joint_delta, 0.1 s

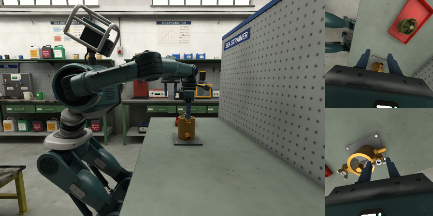R joints 104 21 -99 82 -76 89 -112, 507 -77 149, 0 0 -100, -16 -99 0, 40. L joints 126 45 -110 103 -65 91 -26, 436 202 226, 1 0 -100, 98 17 1, 49. Torso joints 268. Base. Camera 373 -905 315, 1 99 -16, 100 -1 0

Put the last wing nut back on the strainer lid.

R500500500500500500500508 B500500500
